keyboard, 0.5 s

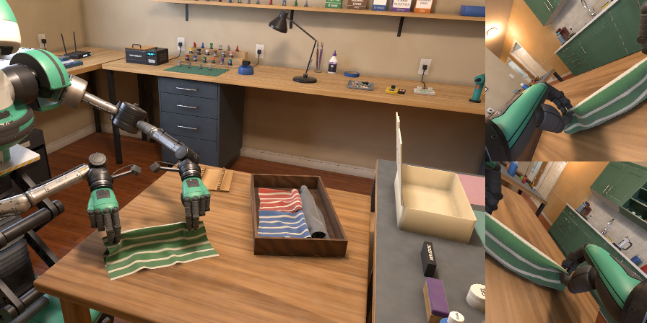R -320 622 828, 15 92 -37, 34 -40 -85, 0, tips 16 42 122, 23 56 125, 5 55 124, -10 43 56, -22 41 51. L -119 617 890, 10 92 -39, -25 40 88, 0, tips 15 -40 123, 23 -56 125, 6 -55 124, -10 -43 56, -22 -42 51. Base. Camera 1425, 2 42 91, 100 -4 0

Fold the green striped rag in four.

R> a11 f27 w31 k4 l1 L> a11 f28 w33 k4 l1 x1
